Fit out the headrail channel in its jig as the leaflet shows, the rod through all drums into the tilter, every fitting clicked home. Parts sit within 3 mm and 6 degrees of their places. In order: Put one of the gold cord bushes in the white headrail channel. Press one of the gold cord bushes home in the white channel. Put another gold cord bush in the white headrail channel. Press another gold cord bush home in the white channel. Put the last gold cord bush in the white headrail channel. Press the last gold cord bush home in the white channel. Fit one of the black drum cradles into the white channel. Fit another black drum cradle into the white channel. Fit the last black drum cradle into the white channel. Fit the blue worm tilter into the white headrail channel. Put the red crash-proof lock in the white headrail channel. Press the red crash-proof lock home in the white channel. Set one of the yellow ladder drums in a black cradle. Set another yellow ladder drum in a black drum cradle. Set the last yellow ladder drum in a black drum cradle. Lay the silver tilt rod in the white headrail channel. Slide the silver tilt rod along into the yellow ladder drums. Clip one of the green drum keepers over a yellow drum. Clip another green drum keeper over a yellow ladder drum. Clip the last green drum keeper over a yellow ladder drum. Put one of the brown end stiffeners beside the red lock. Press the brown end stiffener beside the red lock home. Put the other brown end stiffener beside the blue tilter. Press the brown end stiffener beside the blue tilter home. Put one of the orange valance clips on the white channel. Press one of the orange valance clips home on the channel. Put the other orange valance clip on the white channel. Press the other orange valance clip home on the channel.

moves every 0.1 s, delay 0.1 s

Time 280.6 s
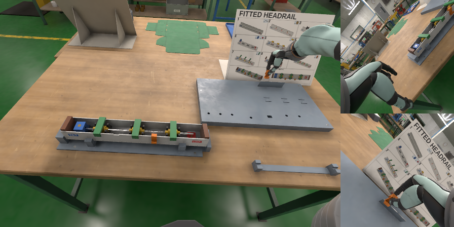C549 R599591387500600501504499600000t513531604i514548605m506538552e613529293 L391582288500600500487500401048t513502604i512420605m505464562e373523195 E482542

R442495469e503491492
R441498469
R441500469
R441499469
R441499469
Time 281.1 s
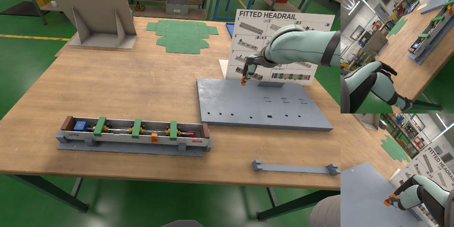C549 R567590370500600501505499600000t513531604i514548605m506538552e613526292 L391583288500600500487500401048t513502604i512420605m505464562e373523195 E482542

R441499469
R441499469499499500500e478494523
R441499469e472491526
R441499469
R442499469
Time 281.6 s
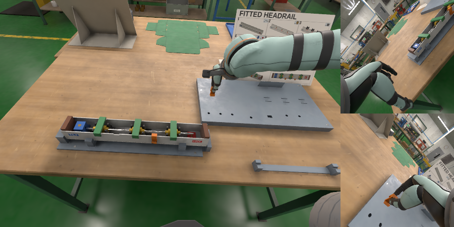C549 R534590353500600501504499600000t513531604i514548605m506538552e600523304 L391583288500600500487500401048t513502604i512420605m505464562e373523195 E482542

R442499469
R443499469
R443498469
R443498470e438487516
R443499470e435488510
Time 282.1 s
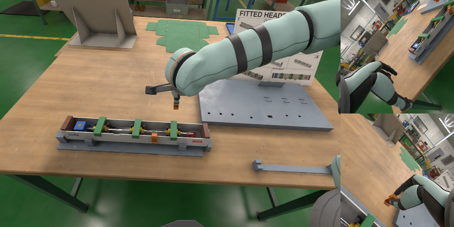C550 R501590337501600500504500600000t513531604i514548605m506538552e570517317 L391583288500600500488500401048t513502604i512420605m505464562e374523194 E482542

R443498470
R444498470
R446499471
R453502474
R462506478
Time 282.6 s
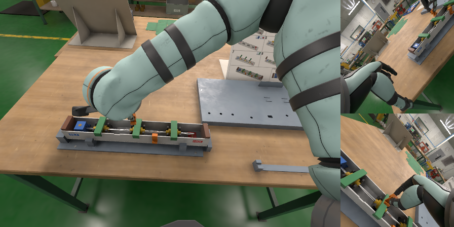C549 R471591321501600500504500600000t513531604i514548605m506538552e535514315 L391583288500600500488500401048t513502604i512420605m505464562e374523195 E482542

R476511486
R488513493
R496508497
hold
hold
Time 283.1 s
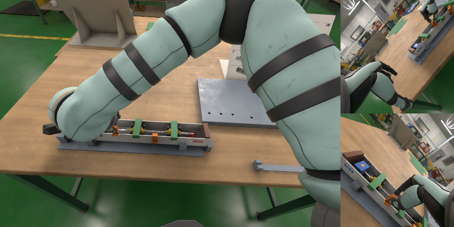C549 R463596317501600500504500600000t513531604i514548605m506538552e526517313 L392583288500600500487500401048t513502604i512420605m505464562e374523195 E482542

hold
R501499499
hold
R502500500500502501500
R502501500500505501500
R502503500500505501500
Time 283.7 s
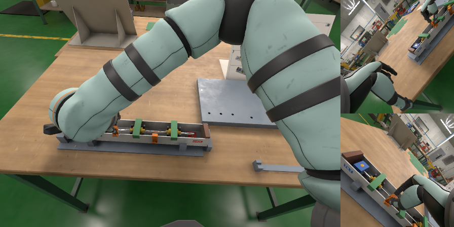C549 R463597317500600500507500600000t513531604i514548605m506538552e525517313 L392583288500600500487500401048t513502604i512420605m505464562e374523195 E482542

R502504500
R501507499
R501510499
R502510499e496511502
R502508499e498511503
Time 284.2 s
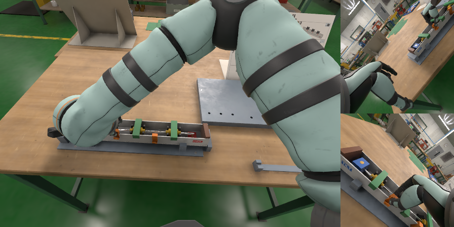C549 R463602317499600500509500600000t513531604i514548605m506538552e523521313 L392583288500600500487500401048t513502604i512420605m505464562e374523195 E482542

R501505499
R501503499
hold
R501501500t502510496
R501501500
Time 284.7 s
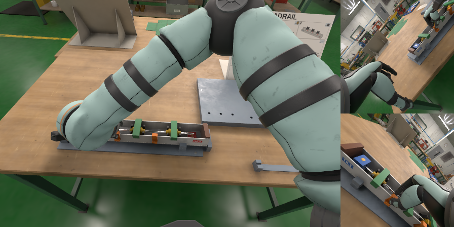C549 R463604317499600500509500600000t513531604i514548605m506538552e523523314 L392583288500600500487500401048t513502604i512420605m505464562e374523195 E482542

hold
hold
R502499499t501505498i500494498
R502498499t500501500i500501500
Rt500499500
Rt500499500i500502500
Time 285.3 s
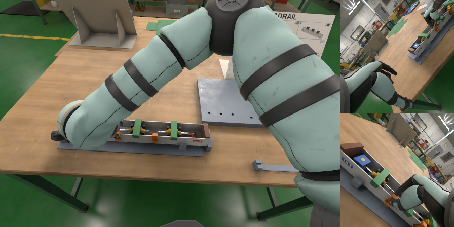C549 R463603317499600500509500600001t513529604i513549606m506538552e523522314 L392583288500600500487500401048t513502604i512420605m505464562e374523195 E482542

Rt500498500i500502500
R501497500t500497500i500503500
R501488500t500497500i500503500
R501481500m500500502
R501487507500497500500i499502500m500499506
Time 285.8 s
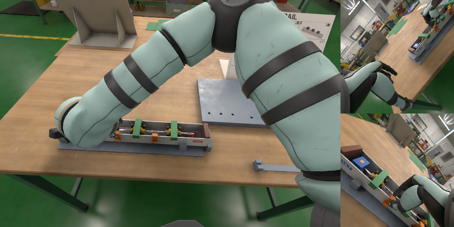C549 R463599317499600500509500600007t513526604i514553606m506538553e524520313 L392583288500600500487500401048t513502604i512420605m505464562e374523194 E482542

R501495514500494499500t500499500m500499504
R501500510m500499506
R501502504
R501503500m500500504
R501503499
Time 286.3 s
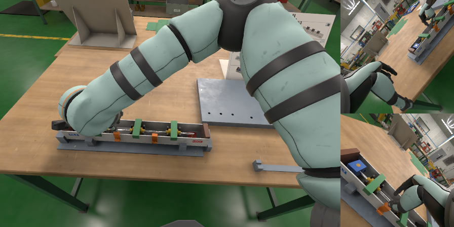C550 R463600321500600500504500600008t513525604i513554606m506536561e527522315 L392583288500600500487500401048t513502604i512420605m505464562e374523194 E482542

R501503499m500500502
R501506499
R501509500t500498501
R501511501
R502512501
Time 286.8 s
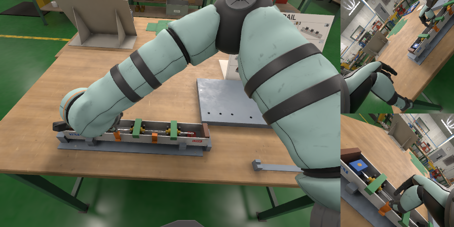C549 R462601322500600500504500600006t512527603i513554606m506536562e526523316 L391583288500600500487500401048t513502604i512420605m505464562e373524196 E482542

R502511501t501496502
R502507501t501495502
R502502501t501494502
R502498500t501494502
R503495498t502495502
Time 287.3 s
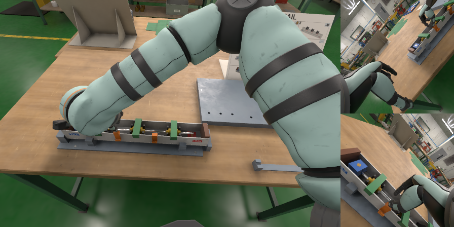C549 R463600322500600499504501600008t512524605i513554606m506536562e527522315 L391583288500600499487499401048t513502604i512420605m505464562e374524195 E482542

R503491497t502496501
R502488498t501499500
R501492499t499502499
R501497499t499503499
hold
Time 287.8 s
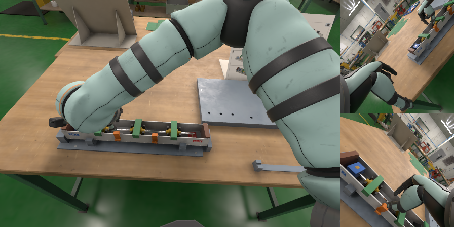C549 R463597321500600500504500600010t513523605i513554606m506536562e527519315 L392582288500600500487500401048t513502604i512420605m505464562e374523195 E482542

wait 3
R502498499
hold
R502499500
hold
hold
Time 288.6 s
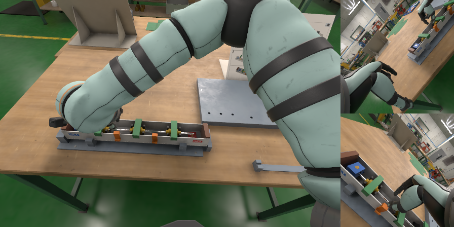C549 R463597321500600500504500600009t513524605i513554606m506536562e528519315 L392583288500600500487500401048t513502604i512420605m505464562e374523195 E482542

hold
R502502499
R502505499
R502505499
R501503499
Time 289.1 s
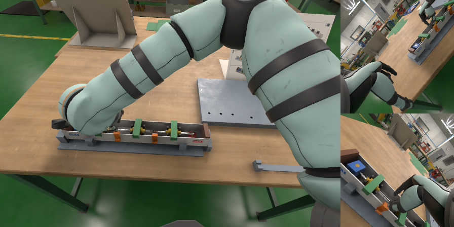C549 R464599321500600500504500600009t513524605i513554606m506536562e527521315 L392583288500600500487500401048t513502604i512420605m505464562e374523195 E482542

R501503499
R501503500
R501503500
R501506500t500501500
R501510500
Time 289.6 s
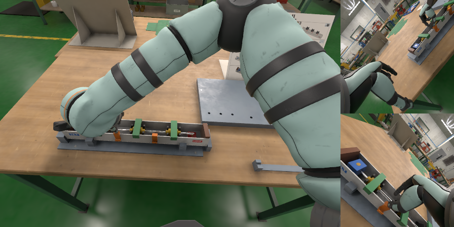C549 R463600322500600500504500600008t513524604i513554606m506536562e527522316 L391583288500600500487500401048t513502604i512420605m505464562e374523195 E482542

R501512501
R502513501
R502512502
R502507502
R503502502
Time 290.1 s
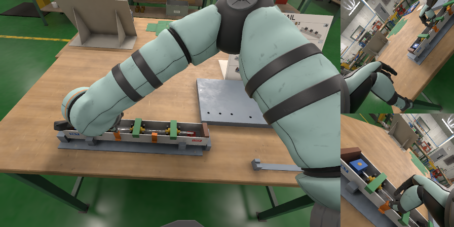C549 R463600322499600499504501600007t512525604i513554606m506536562e527523317 L391583289500600500487500401048t513502604i512420605m505464562e373524196 E482542

R503498501t501499501
R502494499
R502490498
R502488498
R501492498
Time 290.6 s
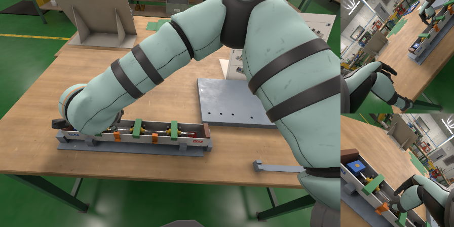C549 R464597321500600500504500600008t513524605i513554606m506536562e528519315 L392582288500600500487500401048t513502604i512420605m505464562e374523194 E482542

R501497499
hold
hold
hold
R502484499e505495500
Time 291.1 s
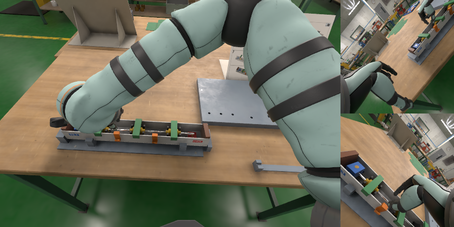C549 R464597321500600500504500600008t513524605i513554606m506536562e528519314 L392583288500600500487500401048t513502604i512420605m505464562e374523194 E482542

R504470500500499500500t500498500i500502500
R516465503500498500500t500493500i500507500
R530466508500497500500t500487500i500512500
R545475513500493500500t500484500i500516500
R557488517500489500500t500482500i500517500
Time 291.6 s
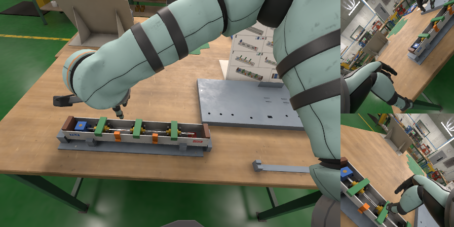C549 R476581325500600500497500600026t513513605i513566606m506536562e546511316 L392583288500600500487500401048t513502604i512420605m505464562e374523195 E482542

R561496518500487500500t500485500i500514500
R561499517500485499500
R561499517500484499500t500496499
R560499517500484499500
R560499517499484499500
